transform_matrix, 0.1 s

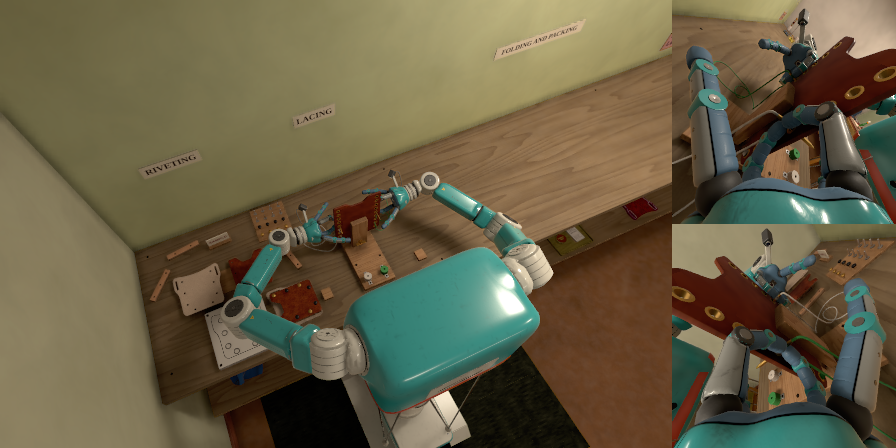R 492 -63 168, 1 99 -14, 0 -14 -99, 0, tips 0 -6 111, 79 0 120, 0 7 111, -79 0 120. L 494 71 168, 4 -99 -14, 2 -14 99, 0, tips 0 7 111, 87 0 116, 0 -6 111, -79 0 120. Base. Camera -244 330 1379, 51 -17 -84, -40 -92 -5
right matrix: 1.000 -0.003 0.015 0.492 -0.015 -0.138 0.990 -0.063 -0.001 -0.990 -0.138 0.168; gripper: 0.000; thumb: 0.000 -0.006 0.111; index: 0.079 0.000 0.120; middle: 0.000 0.007 0.111; ring: -0.079 0.000 0.120
left matrix: 0.999 0.018 0.040 0.494 0.042 -0.138 -0.990 0.071 -0.012 0.990 -0.139 0.168; gripper: 0.000; thumb: 0.000 0.007 0.111; index: 0.087 0.000 0.116; middle: 0.000 -0.006 0.111; ring: -0.079 0.000 0.120
base: 0.000 0.000 0.000

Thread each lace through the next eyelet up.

right matrix: 1.000 -0.003 0.014 0.492 -0.014 -0.138 0.990 -0.062 -0.001 -0.990 -0.138 0.168; thumb: 0.000 -0.002 0.108; middle: 0.000 0.001 0.107
left matrix: 0.999 0.018 0.039 0.494 0.041 -0.138 -0.990 0.071 -0.012 0.990 -0.139 0.169; thumb: 0.000 0.003 0.109; middle: 0.000 0.000 0.106; ring: -0.080 0.000 0.120
